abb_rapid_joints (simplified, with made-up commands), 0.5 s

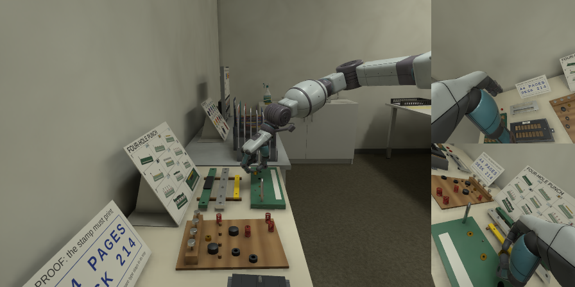R joints 98 84 -91 110 71 -36 17, 646 -473 72, 1 0 -100, 96 28 1, 3, tips 24 40 133, 27 72 135, 9 55 79. L joints 136 41 -72 100 76 -102 61, 725 149 589, 0 0 -100, -99 -12 0, 119, tips 22 14 152, 30 -130 154, 6 -130 154. Torso joints 451. Camera 868 541 479, -7 -96 -26, -100 8 -4
T_ROB_R: MoveAbsJ [97.5,84.4,-90.5,109.9,70.8,-36.0,17.0], v10, fine, tool0;
T_ROB_R: g_MoveTo 2.5;
T_ROB_R: Set_thumb [24.4,40.4,133.3];
T_ROB_R: Set_index [26.9,71.6,135.4];
T_ROB_R: Set_middle [9.0,55.0,79.3];
T_ROB_L: MoveAbsJ [136.3,40.8,-71.7,99.6,76.5,-102.5,60.8], v10, fine, tool0;
T_ROB_L: g_MoveTo 119.0;
T_ROB_L: Set_thumb [21.5,13.6,151.9];
T_ROB_L: Set_index [29.9,-129.6,153.6];
T_ROB_L: Set_middle [5.8,-130.1,154.5];
Set_torso [451.3];

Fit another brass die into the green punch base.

T_ROB_R: MoveAbsJ [93.4,88.3,-91.1,112.2,53.2,-36.8,43.1], v150, fine, tool0;
T_ROB_R: g_MoveTo 0.0;
T_ROB_R: Set_thumb [25.2,48.5,129.9];
T_ROB_R: Set_index [28.2,64.0,131.5];
T_ROB_R: Set_middle [9.0,55.1,79.2];
T_ROB_L: MoveAbsJ [136.2,40.8,-71.8,99.5,76.4,-102.4,60.8], v10, fine, tool0;
